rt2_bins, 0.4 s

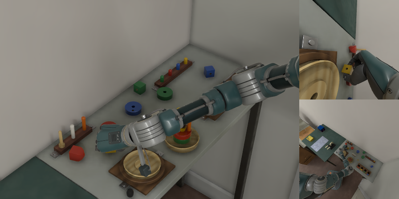R 608 -256 26, 18 -62 -77, 95 30 -1, 15, tips 15 25 124, 15 67 125, 6 44 70, -10 40 62, -21 40 55. Base. Camera 310 770 1077, 14 -76 -63, -98 -19 2

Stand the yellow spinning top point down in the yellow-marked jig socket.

0 114 114 165 148 134 94 255 128 128 128 128 128 128 128 128 124 128 129 125 128 128 126 128 128 128
